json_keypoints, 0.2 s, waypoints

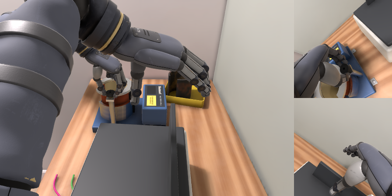R 568 -32 316, 22 14 -97, 97 5 22, 96, tips 15 -12 123, 21 106 124, 4 106 125, -13 107 122, -28 104 102. L 432 234 159, 0 0 -100, -99 14 0, 21, tips 16 -29 124, 24 -65 125, 6 -64 125, -10 -43 56, -22 -42 51. Base. Camera 515 -369 517, 5 84 -54, 100 -5 0
{"right": {"points": [542.3, -48.1, 431.6, 511.8, -34.8, 302.5, 624.6, -28.7, 328.6], "thumb": [15.0, -12.0, 123.1], "index": [21.1, 105.6, 124.2], "middle": [4.0, 106.3, 125.3], "ring": [-12.5, 106.7, 121.6], "little": [-28.1, 104.4, 102.2]}, "left": {"points": [432.2, 233.6, 278.8, 412.1, 236.5, 158.8, 452.6, 230.7, 158.8], "thumb": [15.7, -28.8, 124.2], "index": [23.7, -65.0, 125.1], "middle": [5.8, -64.4, 125.3], "ring": [-9.8, -43.2, 55.7], "little": [-22.0, -42.0, 50.5]}, "base": [0.0, 0.0, 0.000]}

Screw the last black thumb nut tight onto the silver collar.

{"right": {"points": [542.4, -47.3, 432.0, 511.6, -33.7, 303.0, 624.5, -27.6, 328.8]}, "left": {"points": [433.0, 233.0, 278.6, 420.8, 238.0, 158.6, 445.3, 227.8, 158.7], "thumb": [16.7, -48.8, 118.2], "index": [21.7, -54.0, 122.1], "middle": [6.4, -55.9, 122.4], "ring": [-9.9, -42.9, 56.0], "little": [-21.3, -41.1, 51.4]}, "base": [0.1, 0.0, 0.000]}
